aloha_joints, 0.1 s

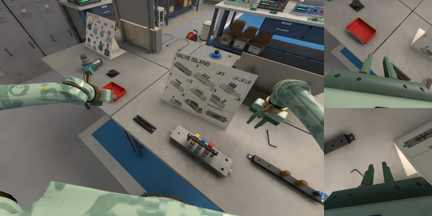R joints 44 46 -35 87 98 -122 103, 496 -371 104, 0 1 -100, 63 78 0, 24. L joints 87 71 -103 123 53 -65 -90, 502 320 177, 64 1 -77, 0 -100 -1, 30. Torso joints 351. Base. Camera 136 11 601, 61 9 -78, 15 -99 0
[1.515, 1.235, -1.790, 2.147, 0.926, -1.137, -1.567, 0.28, 0.775, 0.803, -0.613, 1.517, 1.717, -2.131, 1.789, 0.22, 0.351, 0.000, 0.000, 0.000]

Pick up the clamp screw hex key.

[1.515, 1.234, -1.791, 2.146, 0.926, -1.137, -1.566, 0.28, 0.771, 0.819, -0.539, 1.327, 1.635, -2.045, 1.326, 0.22, 0.351, 0.000, 0.000, 0.000]
